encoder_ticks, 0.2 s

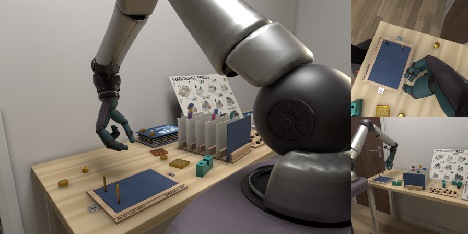R joints -2 45 -8 75 13 80 -80, 512 -22 99, -46 -45 -76, 7 84 -54, 12, tips 15 33 125, 24 61 126, 6 60 126, -10 40 66, -21 39 59. Torso joints 627. Base. Camera -23 296 298, 71 -67 -21, -69 -72 -3
2023,2564,1954,2902,2193,2959,1135,12,15,33,125,24,61,126,6,60,126,-10,40,66,-21,39,59,627,0,0,2048

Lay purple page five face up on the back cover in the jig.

2031,2577,1958,2885,2124,3034,1043,13,15,33,125,24,61,125,6,60,126,-10,41,66,-21,39,59,627,0,0,2048
